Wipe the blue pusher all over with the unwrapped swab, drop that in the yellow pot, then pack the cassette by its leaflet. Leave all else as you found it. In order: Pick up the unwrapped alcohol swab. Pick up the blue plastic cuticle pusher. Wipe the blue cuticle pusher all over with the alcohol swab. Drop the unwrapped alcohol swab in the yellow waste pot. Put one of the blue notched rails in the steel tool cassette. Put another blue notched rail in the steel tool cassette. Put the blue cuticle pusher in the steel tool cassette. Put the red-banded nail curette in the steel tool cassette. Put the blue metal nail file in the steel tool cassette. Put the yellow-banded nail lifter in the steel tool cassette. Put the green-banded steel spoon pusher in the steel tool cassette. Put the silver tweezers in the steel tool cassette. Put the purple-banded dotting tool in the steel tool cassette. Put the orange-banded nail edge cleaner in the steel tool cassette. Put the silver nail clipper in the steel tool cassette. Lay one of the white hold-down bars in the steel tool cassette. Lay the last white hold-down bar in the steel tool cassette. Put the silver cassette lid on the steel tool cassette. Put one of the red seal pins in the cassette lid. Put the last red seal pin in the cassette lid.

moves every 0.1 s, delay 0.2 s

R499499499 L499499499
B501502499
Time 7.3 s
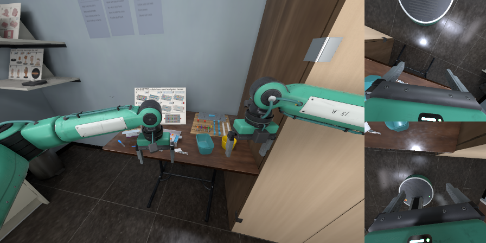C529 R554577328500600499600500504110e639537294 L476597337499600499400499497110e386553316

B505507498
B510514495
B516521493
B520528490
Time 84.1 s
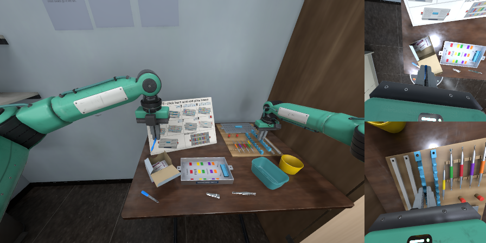C529 R622618402500600500400500494008e628548309 L475575348500600500600500495005e390542317

R453481478500475499500
R443492474500476500500
R440498473499476501500
R439499473499476501500
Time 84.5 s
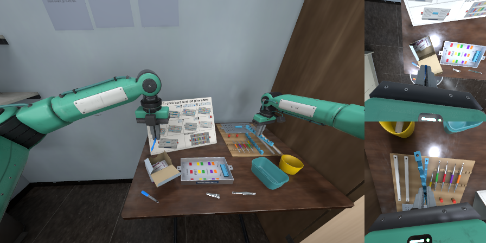C529 R610607396501600501406501466008e631541305 L475575348500600500600500495005e390543317

R439499472500476500500
R439499472500476500500e489492508
R438499472500476500500
R438499472499476500500
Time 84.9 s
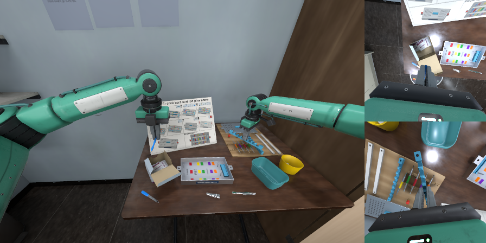C529 R588606386500600500421500439008e631539304 L475575348500600500600500495005e390543317

R439499473499476501500
R440500473499477501500
R440501472500476501500e473495519
R440504472500476500500
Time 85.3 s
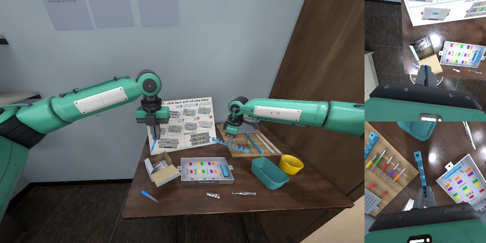C529 R562606375501600500447501415008e625536309 L476575348500600500600500495005e390542317

R445511475500477500500
R453519479500479500500
R466520484500484501500
R479515489500489501500
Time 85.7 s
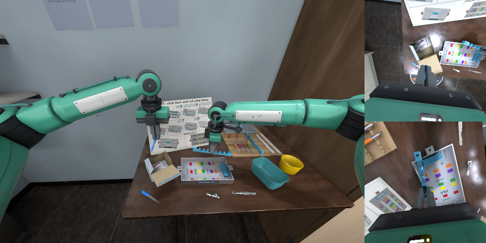C529 R535609363501600500484500401008e614534317 L476575348500600500600500495005e390542317

R490508494
R497502498
R500499500500500500500
hold
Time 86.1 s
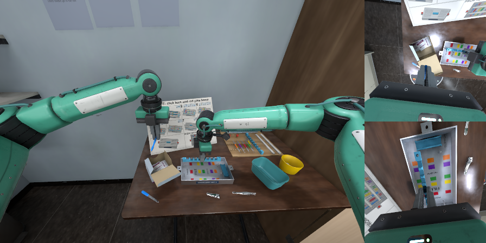C529 R524616358500600500502500400008e607537321 L476575348500600500600500495005e390542317

R500499499
R500501498
R500503498
R501505498
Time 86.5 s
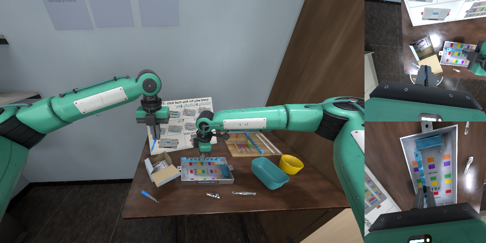C529 R524616358500600500502500400008e607538321 L476575348500600500600500495005e390542317

R501505498
R500503498
R500501498
R500501499
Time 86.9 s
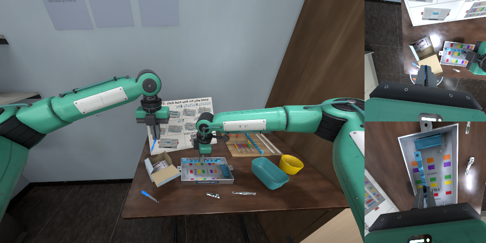C529 R524618357500600500502500400008e607539322 L476575348500600500600500495005e390542317

R500503499
R500505499
R500505499e499501501
R500505499e497501502
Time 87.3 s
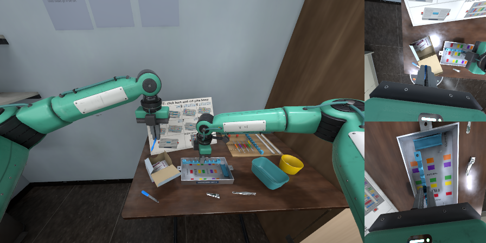C529 R524619357500600500502500400008e607539322 L476575348500600500600500495005e390542317

R500505499500500500500
R500505499
R500505500
R500504500
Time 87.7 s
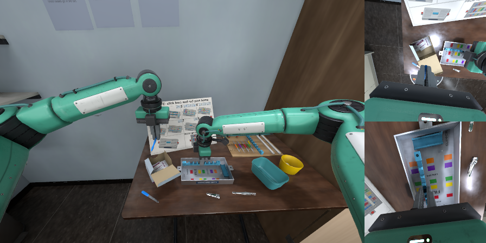C529 R524621357500600500502500400008e607540322 L476576348500600500600500495005e390543317

R500504499
R500505499
R500506499
R500505499
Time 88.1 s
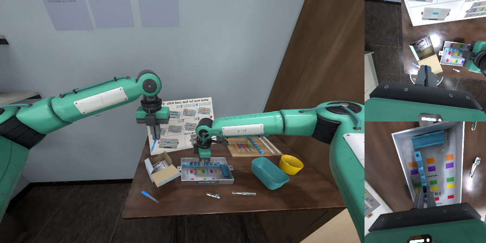C529 R524624357500600500502500400008e607541323 L476576348500600500600500495005e390543317

R500504499
R500502499
hold
R500499499
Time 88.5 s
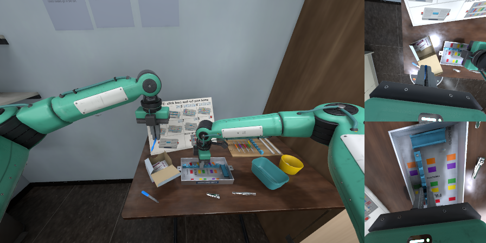C529 R524626357500600500502500400008e606542323 L476576348500600500600500495005e390543317

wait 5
R500499499500500500510
R500499499500500500508
hold
hold
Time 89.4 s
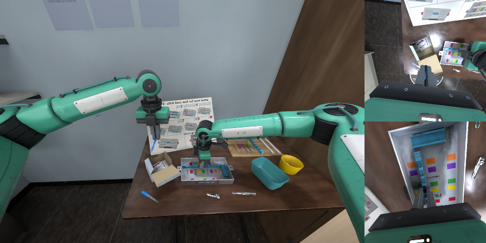C529 R524626357500600500502500400008e607542323 L476576348500600500600500495005e390543317

R500493499
R500482499
R505476502500503500525
R515478507500508500500
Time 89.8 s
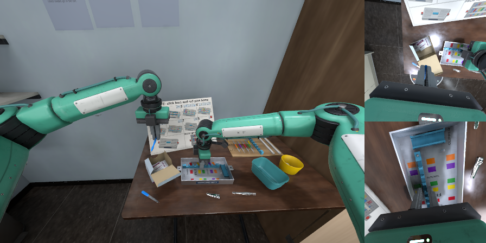C529 R524625357500600500502500400016e607542323 L476576348500600500600500495005e390543317

R530486514500516500500
R544494521500523500500
R554498526500527500500e526502484
R558499528500528500500e524502484
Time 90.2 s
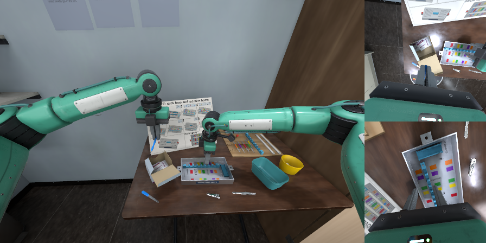C529 R533617362499600500485500401041e612539319 L476576348500600500600500495005e390543317

R557499528500528500500e522504485
R557499527500528500500e519506487
R557499527500529499500e515505489
R557499527500529499500e511505492
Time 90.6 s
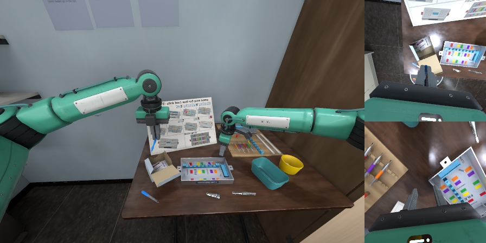C529 R557617374499600499446499416041e623540312 L476576348500600500600500495005e390543317

R556499528501528499500e508505494
R556499528501528500500e505506497
R557499527500528500500
R556499527500528499500
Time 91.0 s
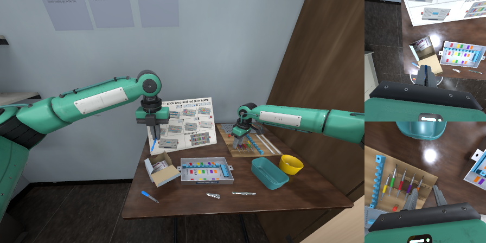C529 R582617386499600500416499445041e629542307 L475576348500600500600500495005e390543317

R551498525501526499500
R543498522501522499500
R533498516501517499500
R521498511501511499500
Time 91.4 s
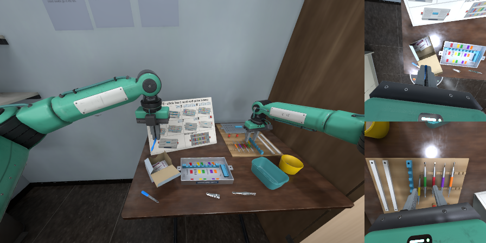C529 R605617397499600500402499483041e629545307 L475576348500600500600500495005e390543317

R511499505500506499500
hold
hold
hold
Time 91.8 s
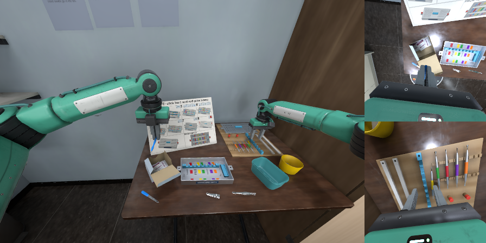C529 R613617401500600500400500497041e627547310 L475576348500600500600500495005e390543317

hold
R499507500501500500475
R498516500501499500500
R499520499
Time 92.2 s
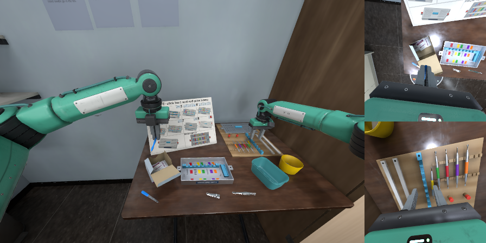C529 R613617402500600500400500497041e627547310 L475576348500600500600500495005e390543317

R499517499
R499509499
hold
hold
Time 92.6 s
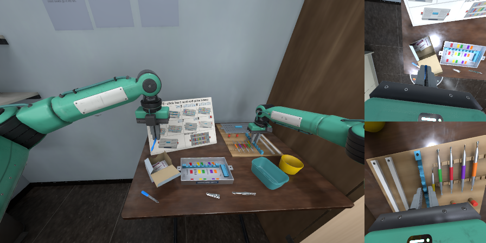C529 R613626402500600500400500496016e627550310 L475576348500600500600500495005e390543317

R500498499500500500483
hold
R499499499
hold
hold
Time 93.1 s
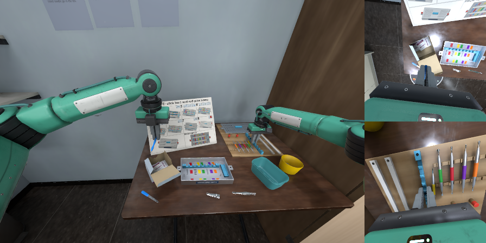C529 R613626402500600500400500496009e627551311 L475576348500600500600500495005e390543317

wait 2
R499488498
R499477498e498489499
R499468499500497500500e496486501
R497466498500492500500
